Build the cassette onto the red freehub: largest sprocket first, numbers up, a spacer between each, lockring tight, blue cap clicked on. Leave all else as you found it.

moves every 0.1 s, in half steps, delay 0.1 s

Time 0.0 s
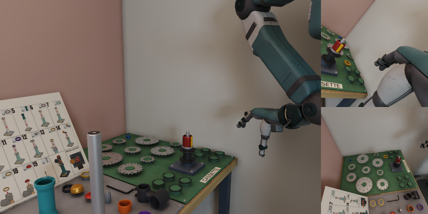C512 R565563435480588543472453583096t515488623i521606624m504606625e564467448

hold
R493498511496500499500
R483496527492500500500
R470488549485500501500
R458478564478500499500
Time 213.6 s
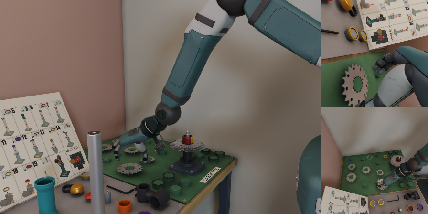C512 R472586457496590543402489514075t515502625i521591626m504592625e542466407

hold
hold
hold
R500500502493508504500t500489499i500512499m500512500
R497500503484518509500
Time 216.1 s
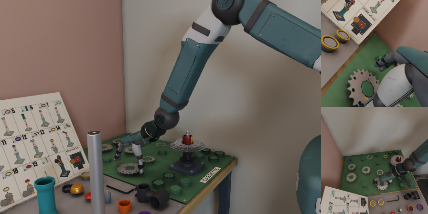C512 R469594458486598510420483558096t515491624i521603625m504603625e540472411

R497500505
R499500504
hold
hold
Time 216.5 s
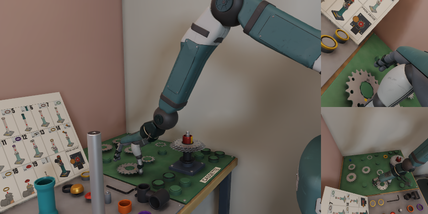C512 R469594458486598510420483558096t515490623i521603625m504603625e539473411

hold
R501500502t501501500
hold
R504502499497500497500
R508506494494500492500
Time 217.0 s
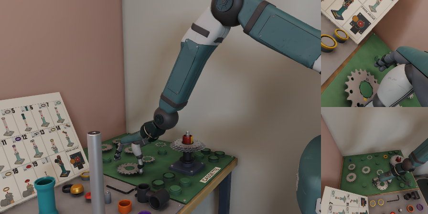C512 R469594458487599510420484558096t516491623i521603625m504603625e540473411

R503512495489500485500
R497514497486498480500t500500501
R494510499489498485500
hold
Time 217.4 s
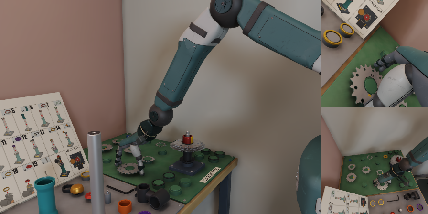C512 R470597457498600502419498558096t516490624i521603625m504603625e539474412

hold
hold
Rt500506500i500496500m500495500
hold
Rt499505500i500495500m500495500
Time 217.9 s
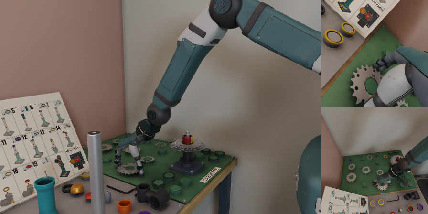C512 R470597457498600501419498559091t516494624i521600626m504601625e539474412

Rt499505500i500496500m500495500
Rt500501500i500495500m500495500
Ri500498500m500495500
Rt500505501m500499500
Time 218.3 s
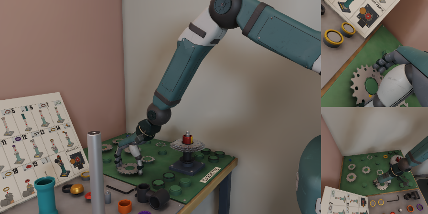C512 R470597457498600501419498559085t515496624i521595625m504595625e539474412

Rt500509501i500499500
Ri500498501
Ri500497501m500498500
R500500500i500496501
hold
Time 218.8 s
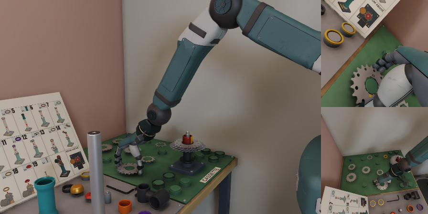C512 R470597457498600501419498559084t515498624i521596626m504597625e539474412

hold
R500496500500500500500
R500494500
R500492500
R500492500
R500494500
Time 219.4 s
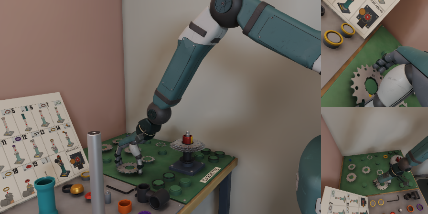C512 R470595457498600502419498559083t515498624i521596626m504597625e539473411

hold
hold
hold
R502484500
R506464501
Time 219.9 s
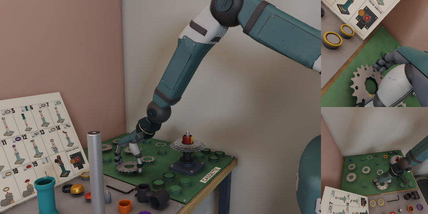C512 R470595457498600501419498559083t515498624i521596626m504597625e540472411

R520446503500502500500
R538434505502504500500
R555428509502504499500
R570424510503504497500
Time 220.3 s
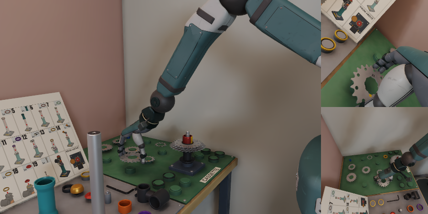C512 R475583458498600502420497560083t515498624i521596626m504597625e548462408

R575422511503506497500
R577422512502508499500
R577430514502508499500
R577440514503508497500
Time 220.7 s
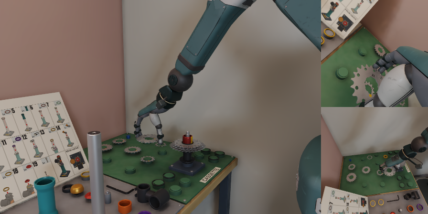C512 R491566460499600505423496564083t515498624i521596626m504597625e562449401

R573462513500510498500
R569482512500512498500
R569496514500512498500
R569500514500512498500
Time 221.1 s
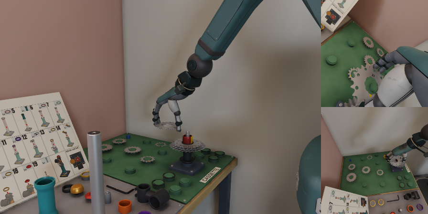C512 R508560463501600506429496570083t515498624i521596626m504597625e571444397

R565506511500512500500
R557514509500512500500
R537524509
R517530506
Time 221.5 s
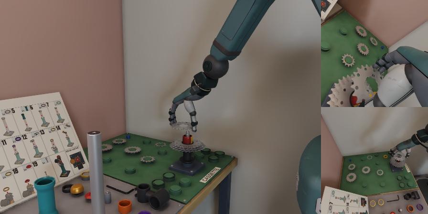C512 R518562464501600506434496575083t515498624i521596626m504597625e575443398

R508534502499502498500
R504530501
R502518500500500500500
hold
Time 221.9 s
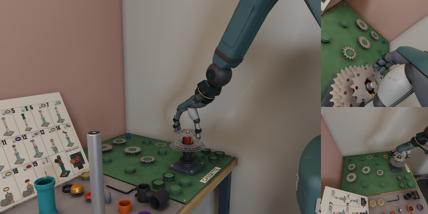C512 R520568464502600505435497576083t515498624i521596626m504597625e572445401

hold
hold
R500502502
R500506500
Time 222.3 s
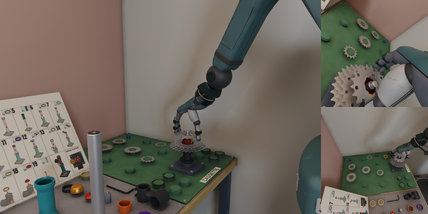C512 R520569464502600505434497575083t515498624i521596626m504597625e572445402

R500508500
R500508500
hold
R500502500
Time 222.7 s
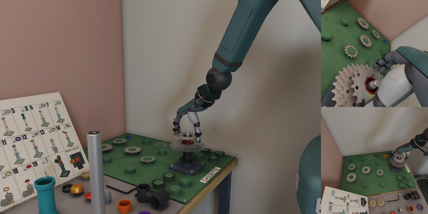C512 R520570464502600505434497575083t515498624i521596626m504597625e571446403

hold
hold
hold
R500502500
R500506500
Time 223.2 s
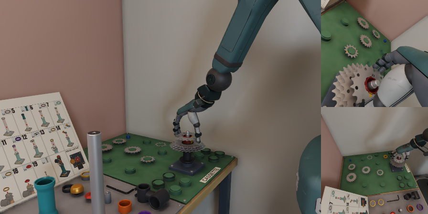C512 R520570464502600505434497575083t515498624i521596626m504597625e571446403

R500508500
R500510500
R500512500
R500514500
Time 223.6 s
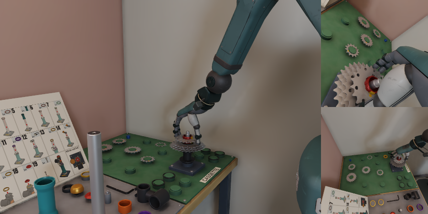C512 R520573464502600505434497575083t515498624i521596626m504597625e570447404

hold
Rt499505500i499497500m501498500
Rt500502500i500499500m500499500
R500500500t500499500i500501500m500501500
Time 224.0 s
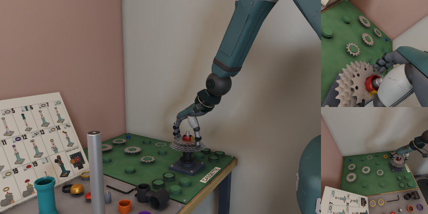C512 R520574464502600505434497575084t515498624i521597625m504597625e569448405

Rt500497500i500503500m500503500
Rt500495500i500504500m500505500
Rt500493499i500504500m500506500
Rt500495500i500503500m500504500
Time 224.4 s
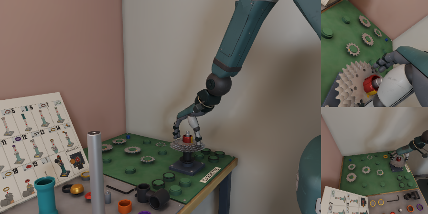C512 R520574464502600505434497575094t515492624i521601625m504602625e569448405

Rt500498500
hold
hold
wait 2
R500484500t500515501i500490500m500488500
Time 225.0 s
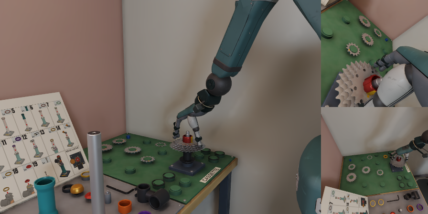C512 R520574464502600505434497575096t515490624i521603625m504604625e569448405

R500466500
R499444496t500512500i500490499m500488500
R493432488500496500500t500509499i500490499m500488500
R472446463500490500500t500512500i500488500m500488500
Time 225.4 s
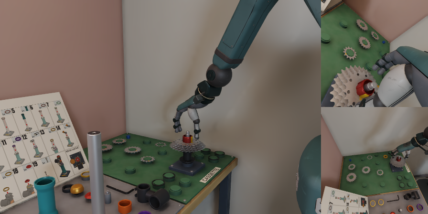C512 R519563463501600505434497575068t515506624i521589625m504589625e574443398

R451472435498484501500t500506500i500488500m500489500
R438492420498480501500t500505500i500495500m500495500
R437500418498478501500t500503500i500497500m500497500
R439514418498478501500t500503500
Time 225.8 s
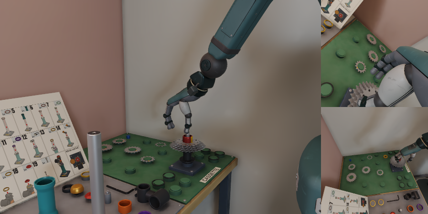C512 R508560449500600505424497565050t515514624i521579625m504579625e574441391

R442532423496480501500t500504500i500496500m500497500
R453560438496486501500t500499500i501500500m500499500
R467584457498492501500t500501500i501500500
R477592468498494501500i500501500
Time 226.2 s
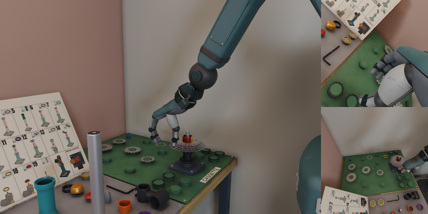C512 R498571436499600503418498557046t515516624i521577625m504577625e564445393

R480588473498496501500
R484568480498498501500
R491546486
R496522493
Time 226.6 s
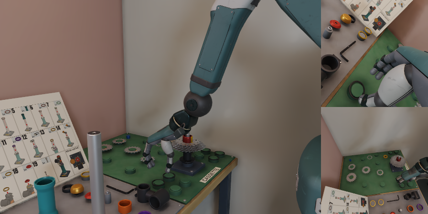C512 R495586432499600501416498555046t515517624i521577625m504577625e552454399

hold
hold
R500500498
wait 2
R500516502
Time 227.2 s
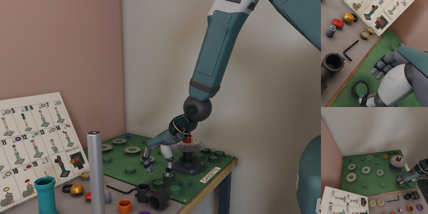C512 R495587431498600501416498555046t515517624i521577625m504577625e551454399

R498532501
R498534501
R500528502
R500522500
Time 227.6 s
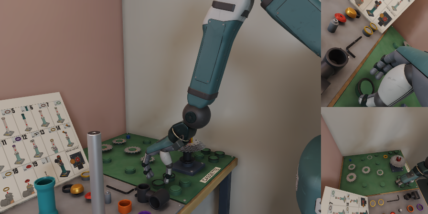C512 R495594432498600501416498555046t515517624i521577625m504577625e547459402

R500518500
R500510500
hold
R500500500
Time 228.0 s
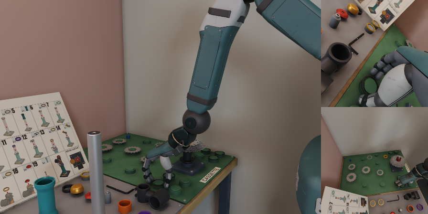C512 R495596432498600501416498555046t515517624i521577625m504577625e546461403

Rt500505500i500495500m500495500
hold
Rt500505500i500495500m500495500
Rt500504500i500495500m500495500
Rt500499500i500495500m500495500
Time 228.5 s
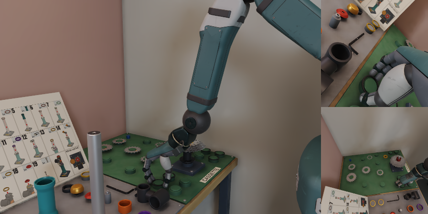C512 R495596432498600501416498555037t515520625i521573625m504572625e546461403

Rt500503500i500499500m500499500
Rt500507498i500499499m500500499
hold
Rt500508498i500497499m500498499
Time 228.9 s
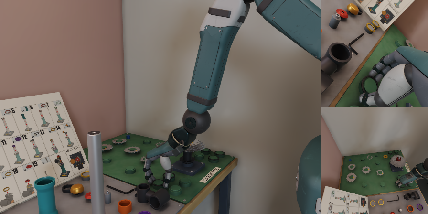C512 R495596432498600501416498555036t515521624i521572625m504572625e546461403

Rt500506500i500496500m500496500
hold
R500498500
R500488500
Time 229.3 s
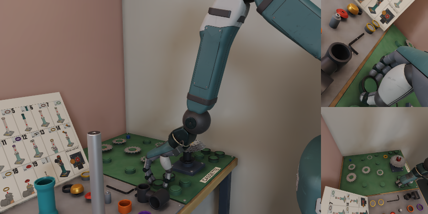C512 R495596432498600501416498555035t515521625i521571625m504571626e546461403

R502476500
R503462503
R508448510500502500500
R517434524500506500500
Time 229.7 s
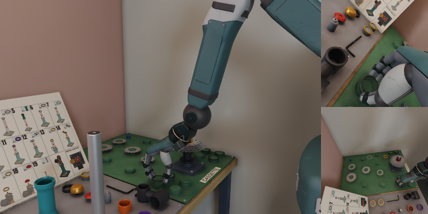C512 R495590432498600501417498555035t515521625i521571626m504571626e551455400

R528422539500512500500
R536416547500514500500
R540416550500516500500
R541418555500516500500
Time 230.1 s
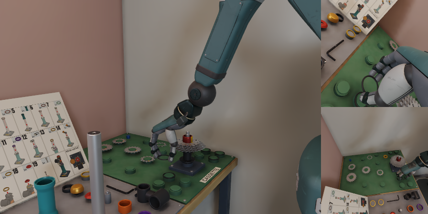C512 R501573440498600501422498562035t515521625i521571626m504571626e565445395

R540426557500516498500
R542448557500516498500
R543472555500516500500
R543490555500516500500
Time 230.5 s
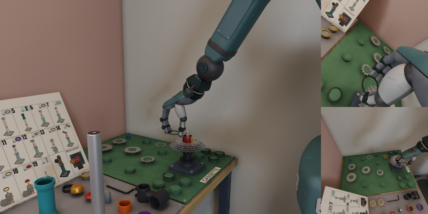C512 R509560451498600501430498571035t515521625i521571626m504571626e575441392

R541500555500516500500
R537508552500514498500
R535514545500512498500
R524524530
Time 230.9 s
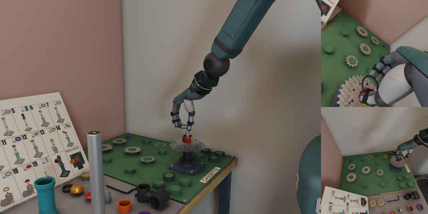C512 R517560462499600501438499578035t515521625i521571626m504571626e575442396

R513530515502504500500
R505532505
R502530500500500500500
R500518500
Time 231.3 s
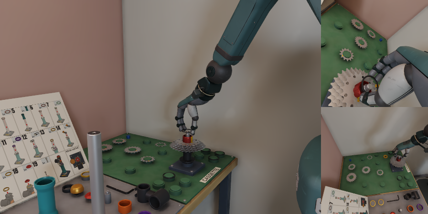C512 R520567465499600501440498580035t515521625i521571626m504571626e573445401

hold
hold
R502500500t501507499m500497499
hold
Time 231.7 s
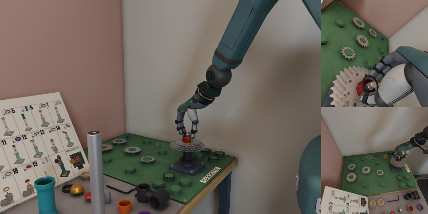C512 R520568465499600501440498580035t515521625i521571626m504571626e572445402

R500500500
hold
R500502500
R500506500
R500508500
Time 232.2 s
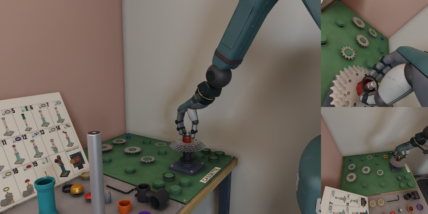C512 R520568465499600501440498580035t515521625i521571626m504571626e572445402

R500508500
R500508500
R500508500
R500508500
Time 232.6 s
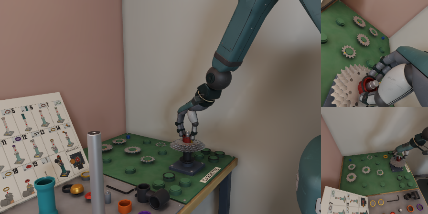C512 R520570465499600501440498580035t515521625i521571626m504571626e571446403

R500508500
R500510500
R500512500
hold
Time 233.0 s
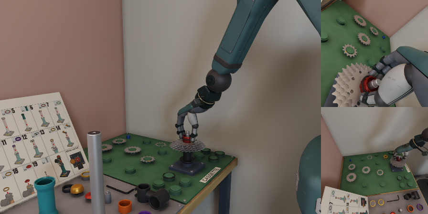C512 R520572465499600501440498580035t515521625i521571626m504571626e570447404

Rt500505499i499498499m501498499
Rt500502500i500499500m500499500
Rt500499500i500501500m500501500
Rt500497500i500503500m500503500
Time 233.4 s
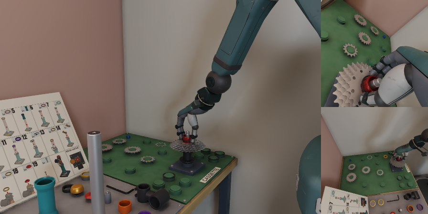C512 R520573465499600501440498580036t515520625i521572626m504571626e570447404

Rt500495500i500505500m500505500
Rt500492500i500507500m500509500
Ri500505500m500507500
Rt500494499m500505499
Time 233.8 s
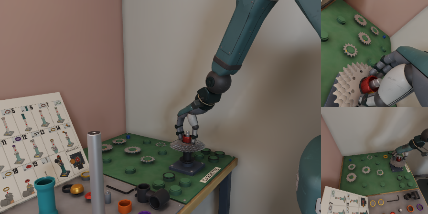C512 R520573465499600501440498580048t515515625i521578625m504578626e570447404

hold
Rm501500500
Rt500499500m500499500
Rt500503500i500498500m500500501
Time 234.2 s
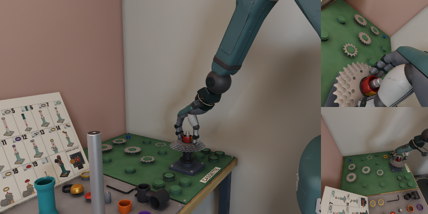C512 R520573465499600501440498580053t515512624i521579625m504580625e570447405

Rt500507500i500496500m500499500
Rt500507500
Rt500506500
R500498500t500502500i500501500m500498500
R500486500
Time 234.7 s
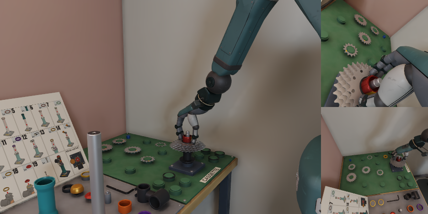C512 R520573465499600501440498580045t515518624i521576625m504580625e570447404

R500472500t500496500i500503500m499500500
R500454500m500501500
R500444500i500502500
R500448500
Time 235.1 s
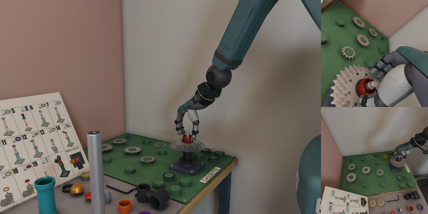C512 R520565465499600501440498580049t515515624i521578625m504579625e574443399

R500462500
R500482502
R500494502
hold
